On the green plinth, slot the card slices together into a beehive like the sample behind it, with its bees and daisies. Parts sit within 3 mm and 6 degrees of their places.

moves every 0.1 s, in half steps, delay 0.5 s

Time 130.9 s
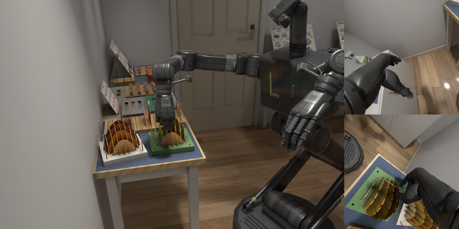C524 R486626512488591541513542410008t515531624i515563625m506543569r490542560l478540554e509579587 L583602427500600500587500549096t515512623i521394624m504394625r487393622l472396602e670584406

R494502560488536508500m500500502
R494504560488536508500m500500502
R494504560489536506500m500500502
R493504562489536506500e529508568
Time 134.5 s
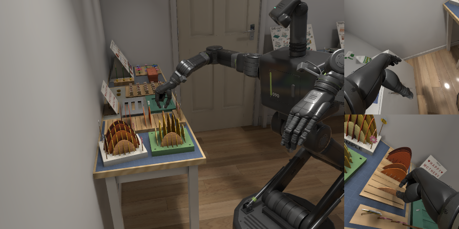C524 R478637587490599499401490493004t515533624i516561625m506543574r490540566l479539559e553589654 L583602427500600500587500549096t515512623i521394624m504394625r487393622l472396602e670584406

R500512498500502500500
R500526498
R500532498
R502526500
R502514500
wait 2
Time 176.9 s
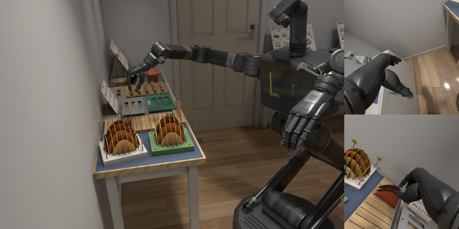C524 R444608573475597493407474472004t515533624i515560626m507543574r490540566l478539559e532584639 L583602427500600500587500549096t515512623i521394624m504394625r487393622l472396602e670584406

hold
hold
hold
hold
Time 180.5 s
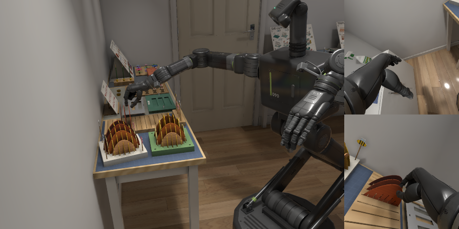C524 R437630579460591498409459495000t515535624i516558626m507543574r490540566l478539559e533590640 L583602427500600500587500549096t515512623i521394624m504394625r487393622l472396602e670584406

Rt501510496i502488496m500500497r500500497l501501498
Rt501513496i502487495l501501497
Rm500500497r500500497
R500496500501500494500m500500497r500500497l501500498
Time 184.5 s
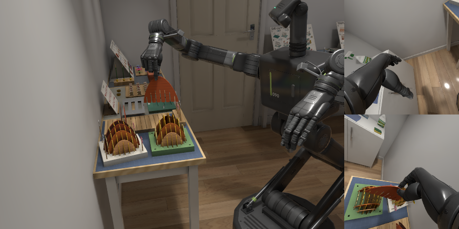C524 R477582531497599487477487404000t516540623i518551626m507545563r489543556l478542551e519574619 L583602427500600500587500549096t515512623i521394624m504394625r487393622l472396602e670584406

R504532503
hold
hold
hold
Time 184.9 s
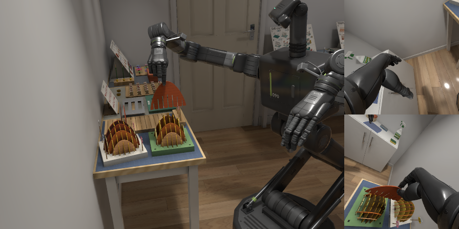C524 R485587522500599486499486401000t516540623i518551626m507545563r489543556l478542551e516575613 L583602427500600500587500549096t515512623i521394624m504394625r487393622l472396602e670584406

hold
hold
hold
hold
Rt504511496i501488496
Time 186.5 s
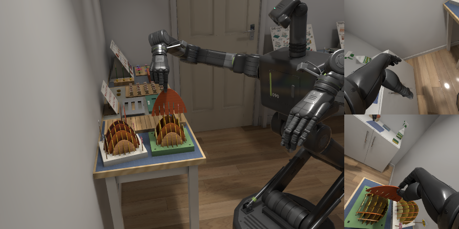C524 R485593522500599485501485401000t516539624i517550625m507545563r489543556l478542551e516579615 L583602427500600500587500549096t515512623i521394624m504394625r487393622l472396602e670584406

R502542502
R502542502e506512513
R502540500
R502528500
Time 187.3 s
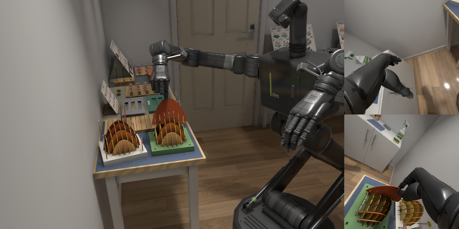C524 R485604522500599483501483401000t516539624i517550625m507545563r489543556l478542551e518584619 L583602427500600500587500549096t515512623i521394624m504394625r487393622l472396602e670584406

hold
Rt504513495i501490496
hold
hold
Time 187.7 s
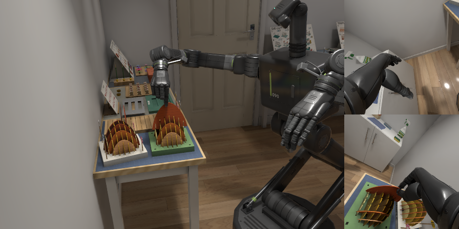C524 R485609522500599483501483401000t516539624i517550625m507545563r489543556l478542551e518585619 L583602427500600500587500549096t515512623i521394624m504394625r487393622l472396602e670584406

R502498500500498500500i501493497
R502500498502496500500
R502500498502496500500
R502500500
R502504502
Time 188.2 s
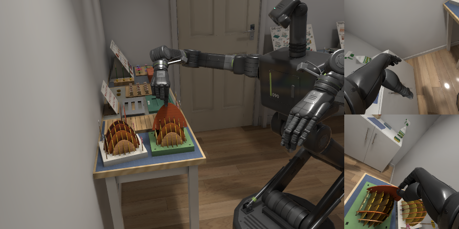C524 R485609522500599483501483401000t516538624i517549625m507545563r489543556l478542551e518585619 L583602427500600500587500549096t515512623i521394624m504394625r487393622l472396602e670584406

R502508502
R502510502
R502512500
R502520500
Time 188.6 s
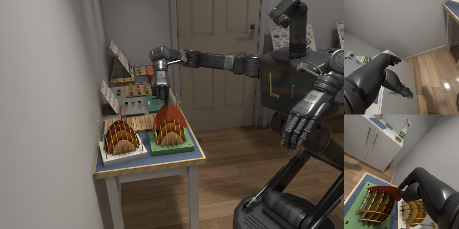C524 R485609522500599484503484401000t516537624i517549625m507545563r489543556l478542551e518585619 L583602427500600500587500549096t515512623i521394624m504394625r487393622l472396602e670584406

R502528502500498500500
R502534502500492500500
R500534500498486500500
R500536500500484500500
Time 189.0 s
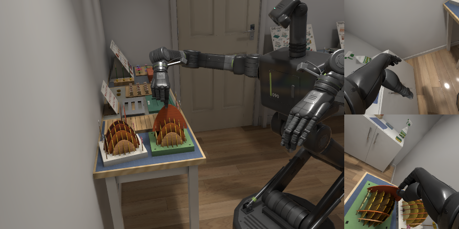C524 R485611522500599484503484401000t516537624i517549625m507545563r489543556l478542551e518586619 L583602427500600500587500549096t515512623i521394624m504394625r487393622l472396602e670584406

R502534502500486500500
R502524502500490500500
R502512502500494500500
hold
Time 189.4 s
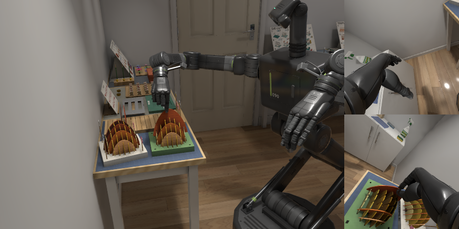C524 R485617522500599484506484401000t516538624i517549625m507545563r489543556l478542551e518588619 L583602427500600500587500549096t515512623i521394624m504394625r487393622l472396602e670584406

R502500502
hold
hold
hold
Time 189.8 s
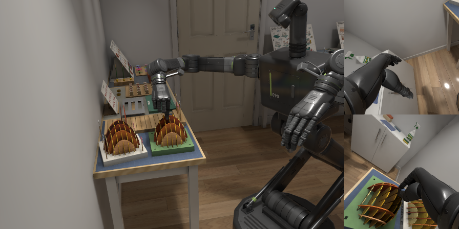C524 R485624522502599484515484402000t516538624i517549625m507545563r489543556l478542551e517591618 L583602427500600500587500549096t515512623i521394624m504394625r487393622l472396602e670584406

hold
hold
hold
hold
hold
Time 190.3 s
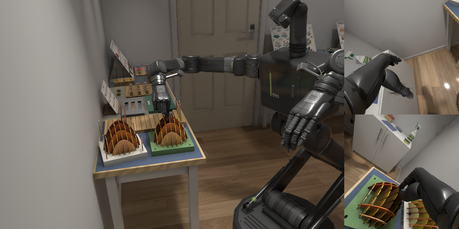C524 R485624522502599484516484403000t516538624i517549625m507545563r489543556l478542551e517592617 L583602427500600500587500549096t515512623i521394624m504394625r487393622l472396602e670584406

hold
hold
hold
hold
Rt502510497i501496499
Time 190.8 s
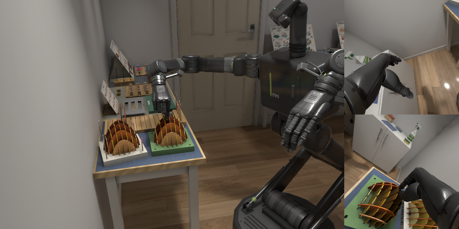C524 R485624522502599484516484403000t516538624i517549625m507545563r489543556l478542551e517592617 L583602427500600500587500549096t515512623i521394624m504394625r487393622l472396602e670584406

R502500502t500502500i500499500
R502498502t500499500i500501500
R502496500t500498500
R502490500t501498499i500501500e500490500
R502480502t501498500i500503501
R502452502t500494500i498511501m500499503r500499502l500499501
R499428504498502500500t500493500i498515500m500499507r501496503l501497503
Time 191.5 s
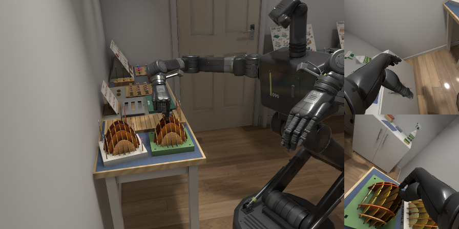C524 R485625522502599484516484403000t516538624i517551625m507545563r489543556l478542551e517592617 L583602427500600500587500549096t515512623i521394624m504394625r487393622l472396602e670584406

R489422514498512502500t499496500m500498507r500499505l501498505
R476432530498524502500t499500500i499504500m500500504r500499503l501499503
R466452541495534503500t499503500i500499500m500500502r500501505l500500502
R461474546495536505500t499504500i500497500m500500502l500500502
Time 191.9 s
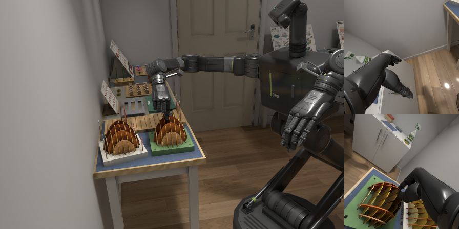C524 R485623522502599484516484403000t516534624i517550625m507545563r489543556l478542551e517590617 L583602427500600500587500549096t515512623i521394624m504394625r487393622l472396602e670584406

R459490548495538505500r500501503e527492543
R459496548495540505500t500502500m499500502r500500502l501500502
R461500546493540505500m499500502l501500502
R461502546493538505500m500500502
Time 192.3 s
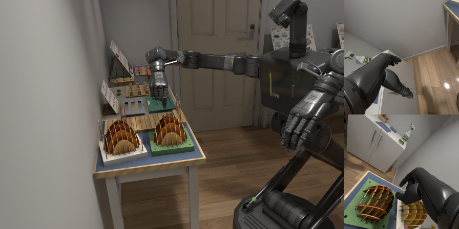C524 R482609525500599483508483402010t516529624i515563625m507543570r490541560l478539555e518586619 L583602427500600500587500549096t515512623i521394624m504394625r487393622l472396602e670584406

R461500546495538505500r500499501l500500502
R461500546495538505500m500500501
R461500546495540505500
R460500546495540503500
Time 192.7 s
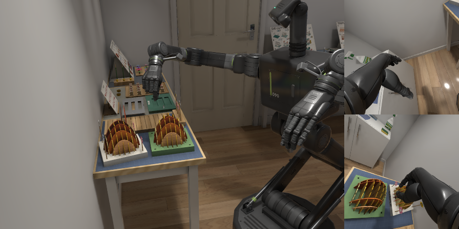C524 R473605534492598480482479404005t515533624i515561625m507543572r490541564l478539557e523584627 L583602427500600500587500549096t515512623i521394624m504394625r487393622l472396602e670584406

R460500546495538503500
R460500546495538505500
R460500546495540505500
R462500544495540505500
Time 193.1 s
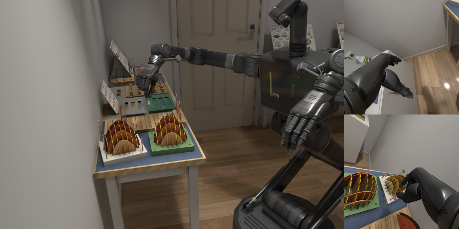C524 R464606544483596479457474414004t515533624i515561625m506543574r490540566l479539560e528585634 L583602427500600500587500549096t515512623i521394624m504394625r487393622l472396602e670584406

R460500544495540505500
R460500544495540505500
R460502544495538505500
R460506544495538505500
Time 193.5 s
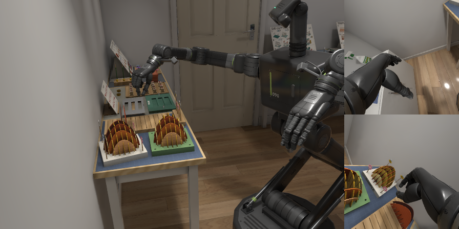C524 R455606553475595482435470430004t515533624i515561625m506543574r490540566l479539560e531586638 L583602427500600500587500549096t515512623i521394624m504394625r487393622l472396602e670584406

R460512544495540505500e495498495
R460520544495540505500
R462538542495538505500
R467556537495532503500
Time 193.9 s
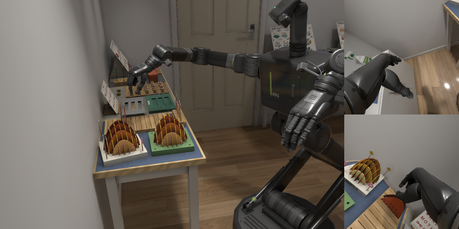C524 R446607563467594486419465453004t515533624i515561625m506543574r490540566l479539560e532587639 L583602427500600500587500549096t515512623i521394624m504394625r487393622l472396602e670584406

R478560523498522502500
R490552510
R500530502
hold
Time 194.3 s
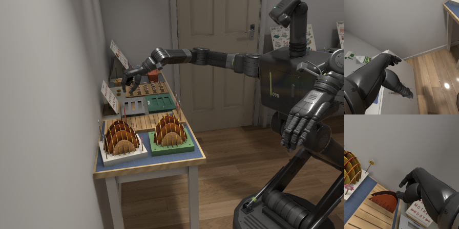C524 R437609572461592493411461478004t515533624i515561625m506543574r490540566l479539560e531587638 L583602427500600500587500549096t515512623i521394624m504394625r487393622l472396602e670584406

R502498500
hold
hold
hold
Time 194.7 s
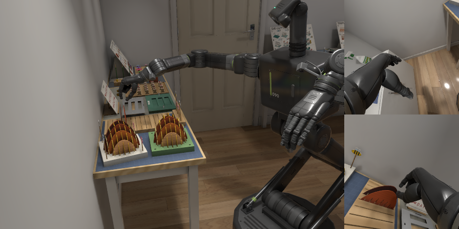C524 R432621578459591497409459494004t515533624i515561625m506543574r490540566l479539560e530590637 L583602427500600500587500549096t515512623i521394624m504394625r487393622l472396602e670584406

hold
R502496498
hold
hold
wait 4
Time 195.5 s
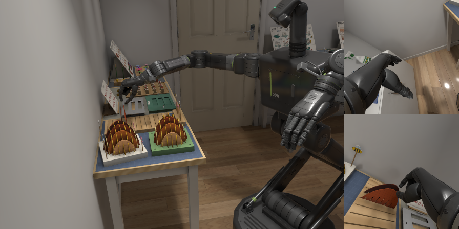C524 R432623578459591497409459494004t515533624i515561625m506543574r490540566l479539560e530590637 L583602427500600500587500549096t515512623i521394624m504394625r487393622l472396602e670584406

R497504518
R492512533
R491524541
R492532535
R495542528
R497548518
R500546510
R501542506
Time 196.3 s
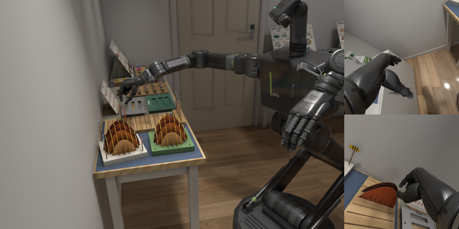C524 R431624581459591497409459494004t515533624i515561625m506543574r490540566l479539560e531590638 L583602427500600500587500549096t515512623i521394624m504394625r487393622l472396602e670584406

R502534502
R503522496
R502498488
R503478482
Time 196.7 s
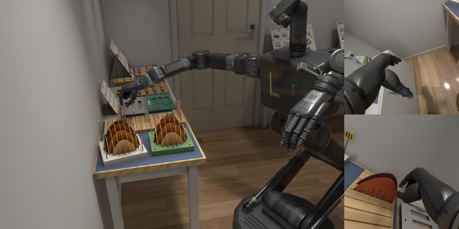C524 R429633587459591497409459494004t515533624i515561625m506543574r490540566l479539560e533592640 L583602427500600500587500549096t515512623i521394624m504394625r487393622l472396602e670584406

R506466479e496488497
R506466479500502500500
R506468477
R506470475
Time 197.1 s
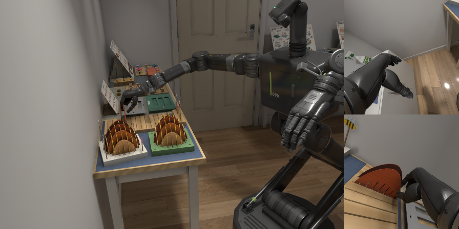C524 R429641588459591497409459494004t515533624i515561625m506543574r490540566l479539560e532594639 L583602427500600500587500549096t515512623i521394624m504394625r487393622l472396602e670584406

R506474475
R506478475
R505486483
hold
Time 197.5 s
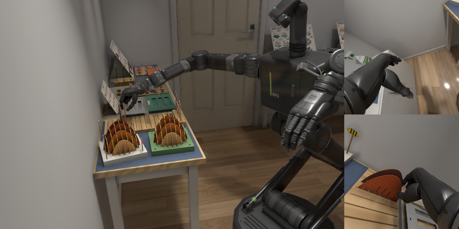C524 R430636584459591498409459494004t515533624i515561625m506543574r490540566l479539560e531592638 L583602427500600500587500549096t515512623i521394624m504394625r487393622l472396602e670584406

hold
hold
Rt500504500i501495500
hold
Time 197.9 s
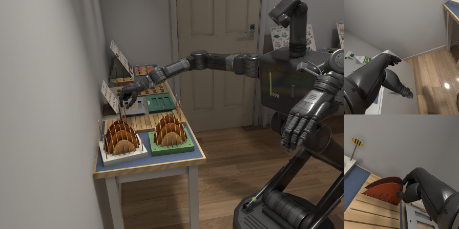C524 R431631578459591498409459495004t515533624i515561625m506543574r490540566l479539560e530592636 L583602427500600500587500549096t515512623i521394624m504394625r487393622l472396602e670584406

Rt500504500i501495500
Rt500504500i500495500
Rt500504500i500495500
Rt500504500
R500496500499500494500t500502499
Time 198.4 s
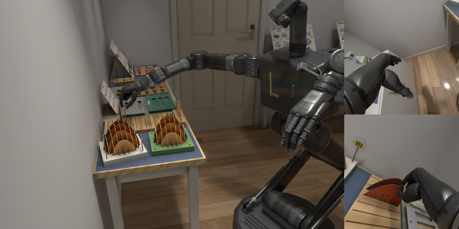C524 R431630578459591498409459494001t515535624i516558626m506543574r490540566l479539560e529592636 L583602427500600500587500549096t515512623i521394624m504394625r487393622l472396602e670584406

R498490500501500482500t501508498i502491497m500500498r500500499l500500498
R496486499501500472500t501512496i502486495m500500497r500500497l501500497
R494484499501500470500i502489496m500500497
R496482499501500470500m500500497r500500497l501501497
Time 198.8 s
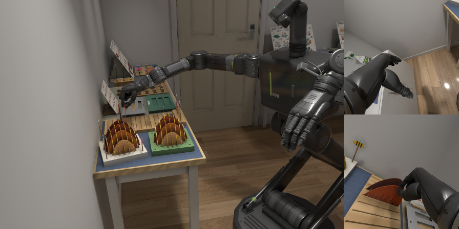C524 R431630578459591498409459494000t515539625i516554626m506543574r490540566l479539560e529592636 L583602427500600500587500549096t515512623i521394624m504394625r487393622l472396602e670584406

R496476497501498474500m500500497r500500497
R498470498501498482500i502489496m500500497l500500498
R502464500501500492500t502512495m500500497r500500497l500500498
R504468503m500500497l500500498
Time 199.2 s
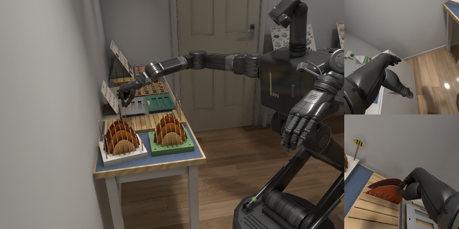C524 R431629578473596498404473495000t515540624i517551625m506543572r490540564l479539558e527590634 L583602427500600500587500549096t515512623i521394624m504394625r487393622l472396602e670584406

R502480500500500500500i501487495m500500497r500501497l500501498
Rt502512496m500500497l500501498
Rt502513496r500501498
Rm500501498l500501499
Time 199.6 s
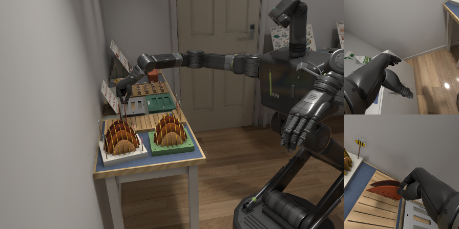C524 R431624577489599499401489493000t515540624i517552626m506543568r490540561l479540555e523588628 L583602427500600500587500549096t515512623i521394624m504394625r487393622l472396602e670584406

R511490494500494500500
R526476480500482500500m500501499r499501499l500501499e506490509
R538462468500470502500e510486514
R545456463500464502500
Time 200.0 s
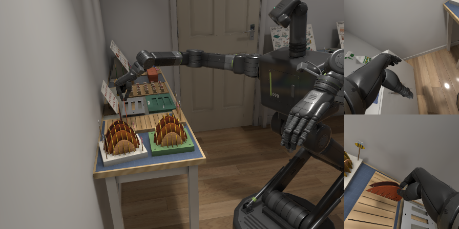C524 R431621577489599499401489493000t515540624i517551626m506544565r490541558l478541552e523587627 L583602427500600500587500549096t515512623i521394624m504394625r487393622l472396602e670584406

R549454462498462502500
R550452460498462500500
R550454460500462500500
R550454458500460500500
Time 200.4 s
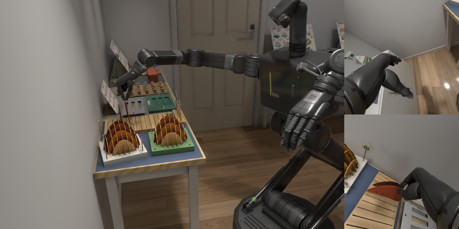C524 R434618574489599498402489485000t515540624i517551626m506545563r490542556l478542551e523586628 L583602427500600500587500549096t515512623i521394624m504394625r487393622l472396602e670584406

R550452458500460500500
R550452460498462500500
R550454460498462500500
R550454460498462502500
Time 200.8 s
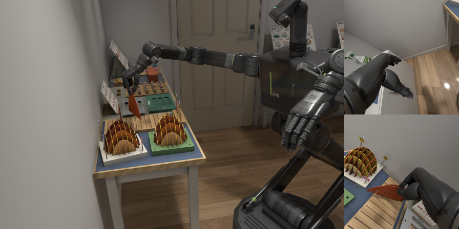C524 R444609566489599494409488459000t515540624i517551626m506545563r490542556l478542551e526584631 L583602427500600500587500549096t515512623i521394624m504394625r487393622l472396602e670584406

R550452460500460502500
R550454460500460500500e492482486
R548456460500462500500
R548456460498462500500
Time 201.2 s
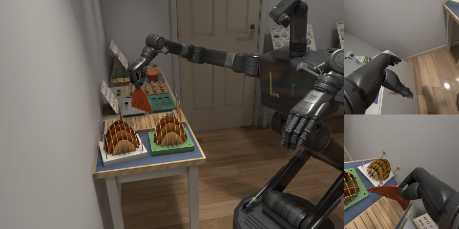C524 R454600558491599491424488436000t515540624i517551626m506545563r490542556l478542551e526583631 L583602427500600500587500549096t515512623i521394624m504394625r487393622l472396602e670584406

R548460460498462500500
R548464460500462500500
R550472460500462500500
R550482460500462500500
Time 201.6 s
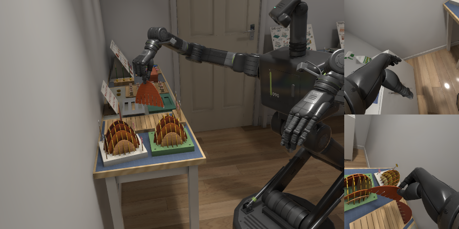C524 R464591549493599489446487417000t515540624i517551626m506545563r490542556l478542551e524580629 L583602427500600500587500549096t515512623i521394624m504394625r487393622l472396602e670584406

R545504463498464500500t503514495i502488495r500501499
R538530468498470500500
R528548479498478500500e499516504
R514554490
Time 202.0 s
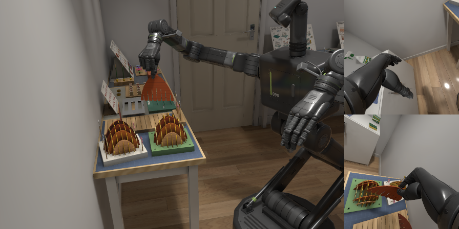C524 R474583540496599487471486405000t515540624i517551626m506545563r490542556l478542551e521577624 L583602427500600500587500549096t515512623i521394624m504394625r487393622l472396602e670584406

R504540501
R502518502500500500500
hold
hold
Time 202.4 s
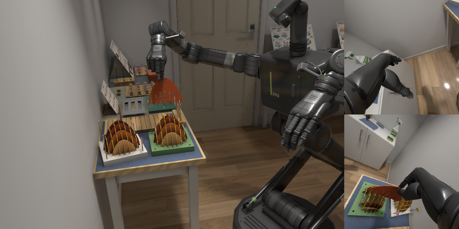C524 R483586533499599486494485401000t515540624i517552626m506545563r490543556l478542551e519579620 L583602427500600500587500549096t515512623i521394624m504394625r487393622l472396602e670584406

hold
hold
hold
R502500500500494502500
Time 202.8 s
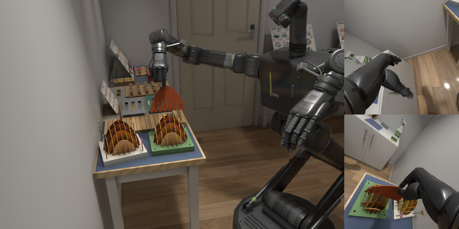C524 R484593532499599485497485401000t515540624i517552626m506545563r490543556l478542551e520581622 L583602427500600500587500549096t515512623i521394624m504394625r487393622l472396602e670584406

R502504500500488502500
hold
R502502500
R502514500
R502532502
R502542502
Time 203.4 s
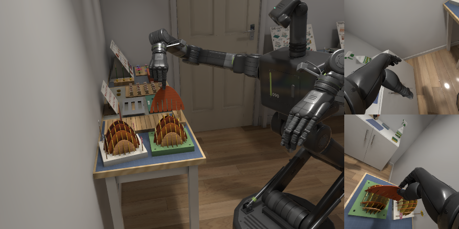C524 R484593532499599485500485401000t515540624i517552626m506545563r490543556l478542551e519581622 L583602427500600500587500549096t515512623i521394624m504394625r487393622l472396602e670584406

R502544502
R502542500
R502540500
R502528500
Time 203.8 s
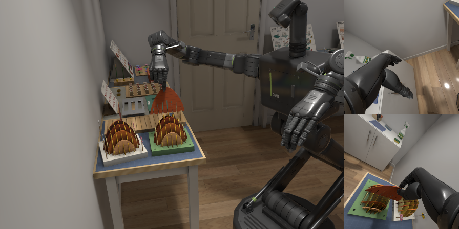C524 R484596532499599485502485401000t515540624i517552626m506545563r490543556l478542551e519582621 L583602427500600500587500549096t515512623i521394624m504394625r487393622l472396602e670584406

R502514502
R502504502
hold
R502498500
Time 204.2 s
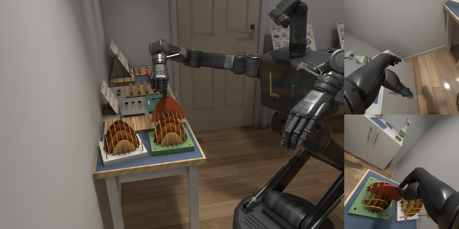C524 R484606532499599485502485401000t515540624i517552626m506545563r490543556l478542551e520586624 L583602427500600500587500549096t515512623i521394624m504394625r487393622l472396602e670584406

hold
hold
hold
hold
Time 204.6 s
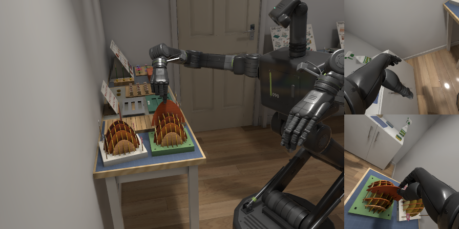C524 R484609532499599485502485401000t515540624i517552626m506545563r490543556l478542551e521588624 L583602427500600500587500549096t515512623i521394624m504394625r487393622l472396602e670584406

hold
R502500500
R502502500
R502506502
R502508502
R502510500
R502514500
R502522502t504514495i502488496
R502528502500498500500e503504505
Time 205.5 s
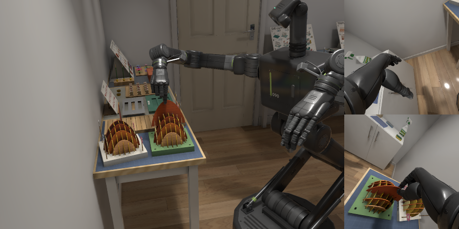C524 R484610532499599485502485401000t515540624i517552626m506545563r490543556l478542551e521588624 L583602427500600500587500549096t515512623i521394624m504394625r487393622l472396602e670584406

R502532500500496500500e503504505
R502534500500494500500
R502536500500494500500
R500532500500494500500
